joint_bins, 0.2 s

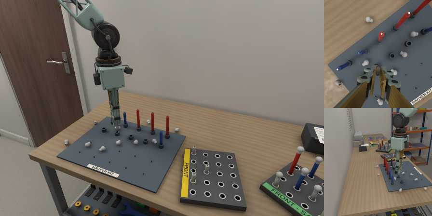R joints -3 28 114 0 37 1, 702 40 92, 1 0 -100, 5 -100 0, 10. Torso joints 77. Base. Camera 639 -702 547, 30 82 -48, 94 -33 1

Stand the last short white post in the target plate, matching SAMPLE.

137 129 117 128 138 119 1 128 128 128 128
